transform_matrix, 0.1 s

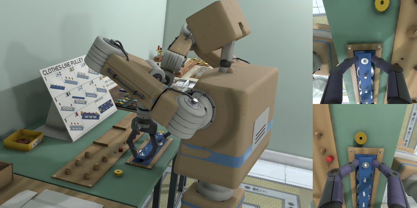R 300 -115 32, 0 0 -100, -98 -19 0, 29, tips 0 -22 146, 0 24 147. L 257 100 32, 0 0 -100, 98 19 0, 29, tips 0 23 146, 0 -23 146. Base. Camera -325 1147 635, 44 -84 -32, -87 -49 9
right matrix: 0.187 -0.982 0.000 0.300 -0.982 -0.187 0.002 -0.115 -0.002 -0.001 -1.000 0.032; gripper: 0.029; thumb: 0.000 -0.022 0.146; index: 0.000 0.024 0.147
left matrix: -0.192 0.981 0.002 0.257 0.981 0.192 0.002 0.100 0.001 0.002 -1.000 0.032; gripper: 0.029; thumb: 0.000 0.023 0.146; index: 0.000 -0.023 0.146
base: 0.000 0.000 0.000

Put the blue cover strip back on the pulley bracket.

right matrix: 0.187 -0.982 0.001 0.300 -0.982 -0.187 0.002 -0.115 -0.001 -0.001 -1.000 0.031; gripper: 0.037; thumb: 0.000 -0.027 0.146; index: 0.000 0.029 0.147
left matrix: -0.193 0.981 0.002 0.257 0.981 0.193 0.002 0.100 0.001 0.002 -1.000 0.032; gripper: 0.037; thumb: 0.000 0.028 0.146; index: 0.000 -0.028 0.146
